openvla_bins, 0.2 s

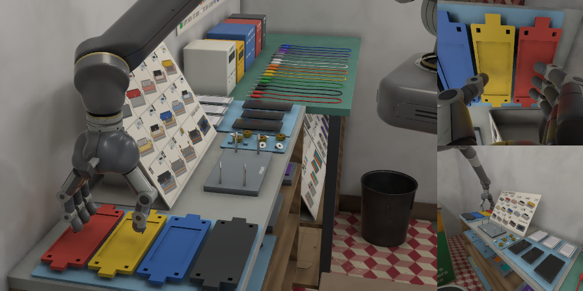R -195 129 1113, -2 91 41, -97 -12 22, 83, tips 0 -54 176, 30 52 178, 0 52 178, -30 52 178. Base. Camera 616, -1 -92 -39

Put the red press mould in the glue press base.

128 129 129 128 128 128 140 128 128 128 128 128 128 128 128 128 128 128 128 128 128 128
